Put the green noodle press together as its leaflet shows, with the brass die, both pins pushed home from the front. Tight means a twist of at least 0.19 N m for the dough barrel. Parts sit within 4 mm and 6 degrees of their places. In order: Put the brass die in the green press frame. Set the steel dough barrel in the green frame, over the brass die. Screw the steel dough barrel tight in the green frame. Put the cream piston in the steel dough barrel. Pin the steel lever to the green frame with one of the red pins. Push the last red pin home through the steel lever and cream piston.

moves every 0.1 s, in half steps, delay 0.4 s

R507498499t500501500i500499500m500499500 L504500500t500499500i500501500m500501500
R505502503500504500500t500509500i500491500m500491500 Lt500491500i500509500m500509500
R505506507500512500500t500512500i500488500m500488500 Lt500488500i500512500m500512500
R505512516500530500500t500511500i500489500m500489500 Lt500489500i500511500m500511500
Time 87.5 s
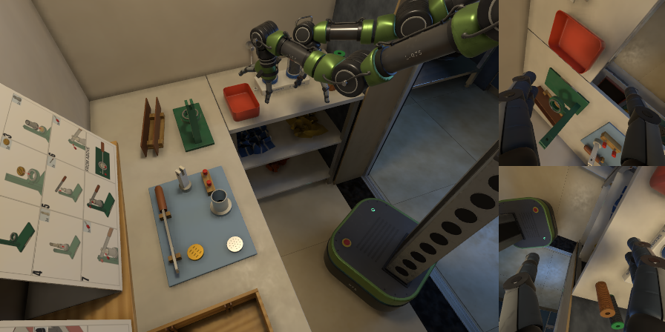C553 R560703500500600500428500569126t500425646i512574647m488574647e629624488 L503694499466588533563548439126t500575645i512426647m488426647e574631432

R508520524500548500500t500510499i500490499m500490499 Lt500489500i500511500m500511500
R511526532500566500500t500511500i500489500m500489500 L508500497499504502500t500489500i500511500m500511500
R515530537502578501500t500511500i500489500m500489500 L516500495501510503500t500489500i500511500m500511500
R519528538502584501500t500512500i500488500m500488500 L536504486503522504500t500489500i500511500m500511500
R522526538501586503500t500511500i500489500m500489500 L558506477504536506500t500489500i500511500m500511500
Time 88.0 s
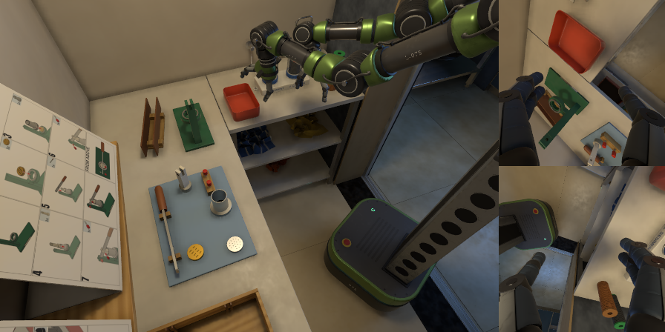C553 R560704502500600500434500575106t500438646i512561647m488561647e629624490 L503694499466588533563548439107t500563646i512439647m488439647e574631432

R524524537499588502500i500494500m500494500 L581510467503554508500t500489500i500511500m500511500
R527522536499588502500t500502500 L597512461504568511500t500489500i500511500m500511500
R527520536500588500500t500507499i500494499m500494499 L608512458505578512500t500489500i500512500m500512500
R528520534502588501500t500517498i500487499m500487499 L608512458505582512500t500488500i500512500m500512500
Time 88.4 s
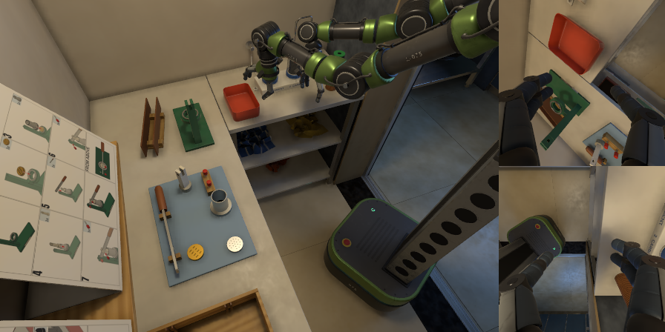C553 R562709508501600501470499595079t500451646i512547647m488547647e636629493 L506694498467587536559549435080t500549646i512452647m488452647e578636428

R528518534502588501500t500506500i500496500m500496500 L607512459507584513500t500488500i500512500m500512500
R528518534502588501500t500495500i500504500m500504500 L605514460506584514500t500497499i500501499m500501499
R529516532500588500500t500490501 L605514460506584514500t500490497i500508498m500508498
R529516532500588500500 L605514459505584513500t500495500i500505500m500505500
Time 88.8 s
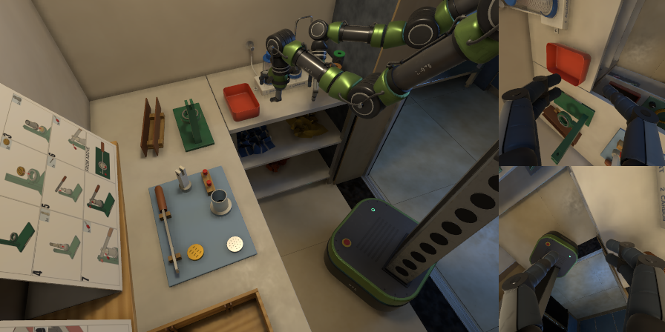C553 R565712513501600501518499598065t500459645i512541646m488541646e646637493 L520696492478585549529553421054t500536646i512465647m488465647e591647417

R531514531502588501500i500502500m500502500 L605512459505582513500i500504500m500504500
R533514532502588501500 L605512460505580512500t500501501
R533510532502588501500 L597512466505572512500t500489497i500508498m500508498
R533508532501586503500 L587510469504560509500t500499500i500500501m500500501
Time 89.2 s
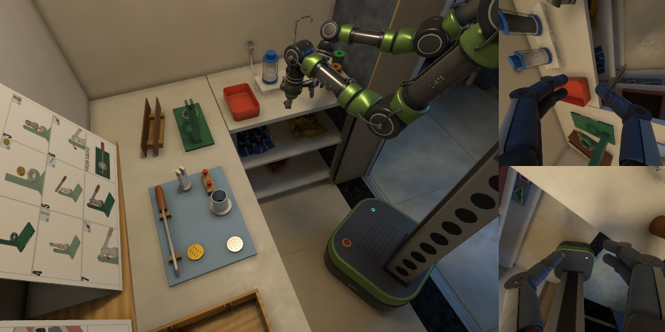C553 R569715519502600501562499578065t500459645i512541646m488541646e655643491 L537698486497582558487557419035t500526644i512474646m488474646e603653405

R530504529501582503500 L567508477504546506500t500492498i500505499m500505499
R527500527502574501500 L548506484502532505500t500505501i500498501m500498501
R518498522502560501500 L529504492501520503500t500504501
R508498515500542500500 L515504496
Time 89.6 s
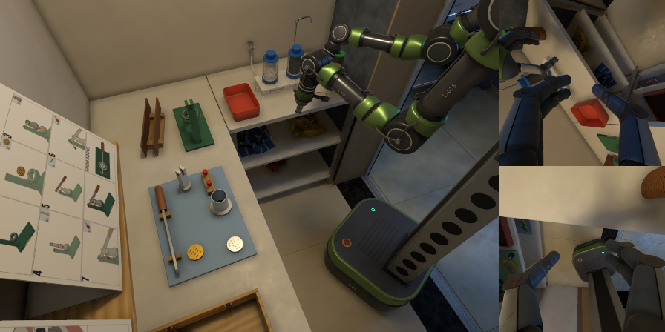C553 R574717524502600500591498540068t500457646i512542646m488542646e664648487 L553700480516580557451557434023t500520644i512479646m488479646e612655396

R502498510500526500500 L507502499
hold
hold
hold
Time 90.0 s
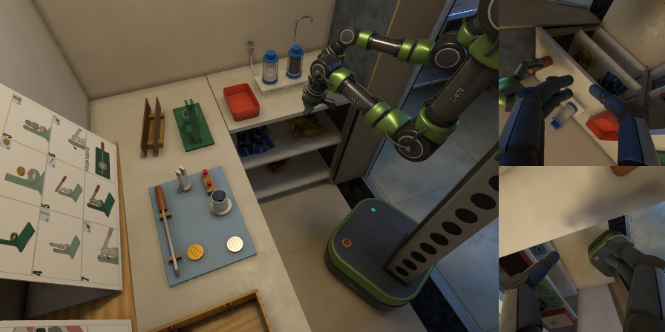C553 R578717528502600500600498502068t500457646i512542646m488542646e668650484 L561700477524580555439556444026t500522645i512478646m488478646e615656393

hold
hold
hold
R504502500
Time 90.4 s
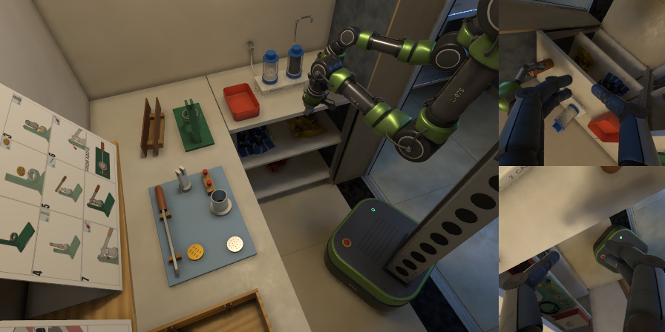C553 R577717529502600500600498494068t500457646i512542646m488542646e668650484 L561701477524580554438556445028t500523645i512478647m488478647e615656392

R506502501 L506502501
hold
R506502501
hold
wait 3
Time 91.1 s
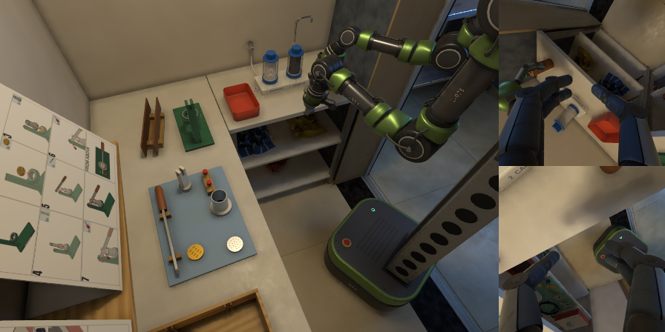C553 R578717529502600500600498494068t500457646i512542646m488542646e669650484 L561701477524580554438556445028t500523645i512478647m488478647e615656392

B502501505
B506504514
B510507524
B514510532
B517512540
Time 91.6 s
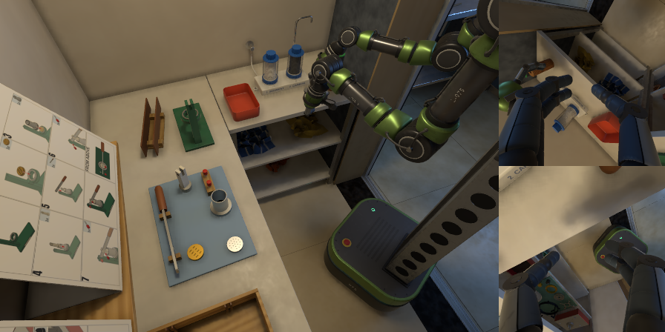C553 R577717529502600500600498495068t500457646i512542646m488542646e668650484 L561701477524580554439556444028t500523645i512478647m488478647e615656392

B521515549
B523518557
B525520564
B527522570
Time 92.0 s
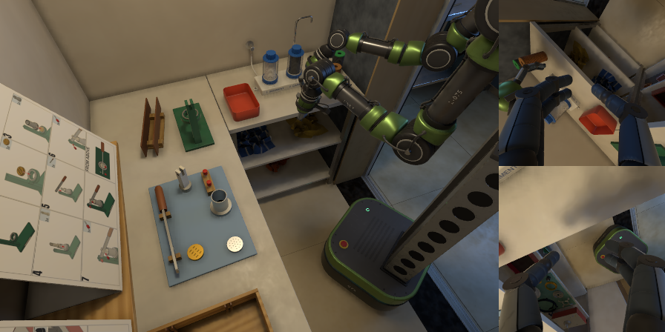C553 R561717522502600500600498503068t500457646i512542646m488542646e656651484 L549701469519581556444556439028t500523645i512478647m488478647e611656388

B530523575
B532525578
B533526581
B534526584
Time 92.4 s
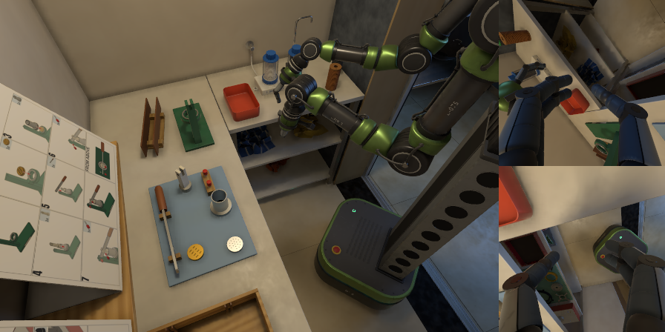C553 R530717499502600500598498522068t500457646i512542646m488542646e631651480 L529701445509580559456556430028t500523645i512478647m488478647e604656377

B534526585
B534527585
B533527583
B532526581
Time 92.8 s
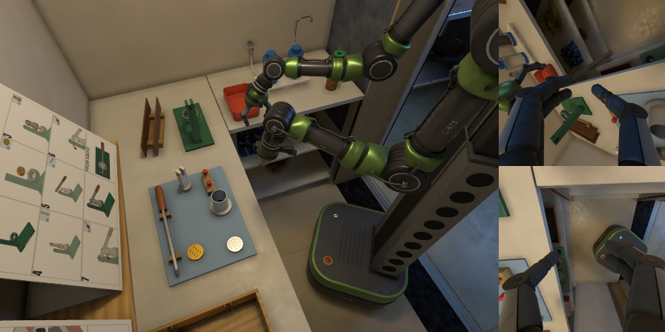C553 R496717465502600501590498544068t500457646i512542646m488542646e599651470 L507701412495580559473556422028t500523645i512478647m488478647e597656363

B531524578
B530523574
B528521568
B525519562
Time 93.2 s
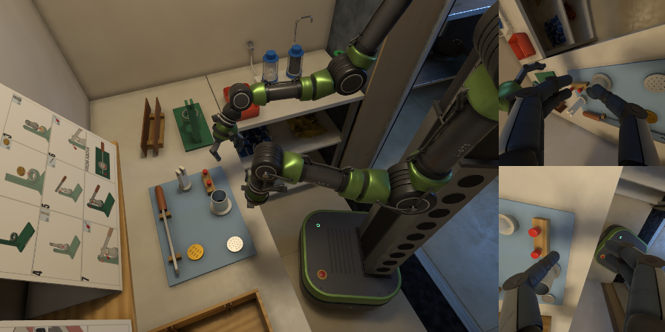C553 R472717422501600501577499564068t500457646i512542646m488542646e568650450 L495701373480580556493556417028t500523645i512478647m488478647e593656347

B522517555
B519515547
B516512539
B512509531
